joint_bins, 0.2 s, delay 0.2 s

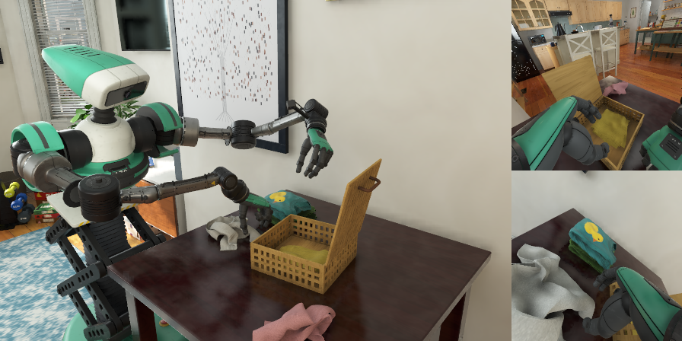R joints 93 -2 -87 71 82 -51 -9, 500 236 787, 2 3 -100, 17 98 3, 59, tips 15 10 124, 24 83 125, 6 83 125, -10 40 66, -22 39 60. L joints 83 57 -40 69 106 -81 -10, 621 328 971, -15 -48 -86, -90 43 -9, 45, tips 15 -17 124, 24 -77 126, 6 -77 125, -10 -41 66, -22 -39 60. Torso joints 140. Camera 1264 -603 1352, -63 71 -32, 75 66 -3

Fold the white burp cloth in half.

125 128 127 126 127 130 126 156 128 128 128 128 128 128 128 128 128 128 128 128 128 128 128 128 128 128 128 128 128 128 119 128 128 128 128 128 128 128 128 128 128 128 128 128 128 128 128
